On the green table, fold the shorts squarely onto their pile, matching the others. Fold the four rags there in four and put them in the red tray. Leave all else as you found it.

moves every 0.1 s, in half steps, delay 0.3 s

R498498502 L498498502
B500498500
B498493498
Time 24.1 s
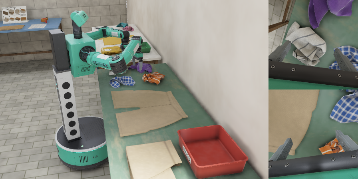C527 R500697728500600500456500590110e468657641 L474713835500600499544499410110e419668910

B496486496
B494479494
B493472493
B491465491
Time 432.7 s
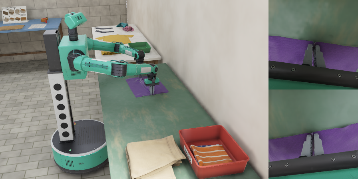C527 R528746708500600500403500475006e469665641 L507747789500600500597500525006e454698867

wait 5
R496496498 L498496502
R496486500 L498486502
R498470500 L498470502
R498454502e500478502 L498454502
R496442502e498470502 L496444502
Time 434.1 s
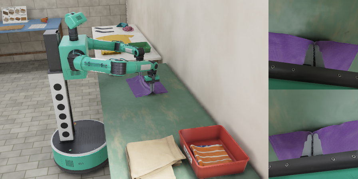C527 R528736708500600500403500475002e468659640 L506738790500600499597500525002e455694867

R482432500498502504500 L488432503e508452503
R478438499500502504500 L486440502500504504500e505446507
R476444499500504504500 L486444502e503440508
R466452498500504504500 L478452501499502506500e501440508
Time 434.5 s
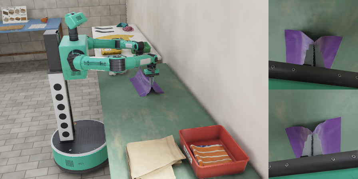C527 R526722708498600499403498476002e466653639 L505723790498600499597502524002e456685868

R456460497497504506500 L466460500497504508500e497446512
R444464496497504508500e495492495 L456466499497504508500e492452513
R436470497499504510500e484492482 L448470496497504508500e491454511
R432482494499504510500 L444482496499504510500e490462515
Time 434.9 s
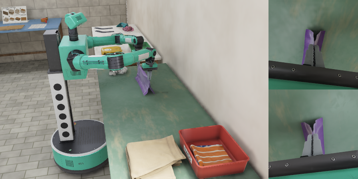C527 R520711708495600499403495478002e463648636 L502713790495600499597505522002e456673870

R430490492499504510500 L440492495499504510500e491462511
R432498494499504510500 L440500495497504512500e488470515
R438504495499502512500 L444504496497502512500e493490509
R454522497496502516500 L460522497496500516500e500514502
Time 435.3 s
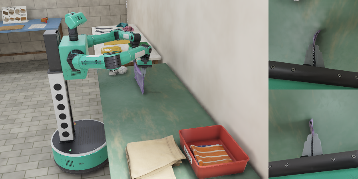C527 R508706706489599498403489481002e459647631 L491708789489599498598511519002e454663873

R474542497496502520500 L478542499498500520500
R508542503496500520500 L508542503496500520500
R534530506496500520500 L534530506496502518500
R549522510496500518500 L549522510496500518500
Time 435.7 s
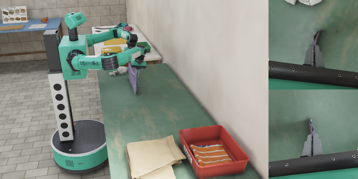C527 R496710705480598496404480483002e458649630 L481711788480598496596521518002e453664875

R555522510496500516500e528510535 L555522512496500516500e518504470
R553526510497500512500 L553526512499500512500e518488468
R549530510497500510500 L549528510499500510500
R545536509497500508500 L545534509499500508500
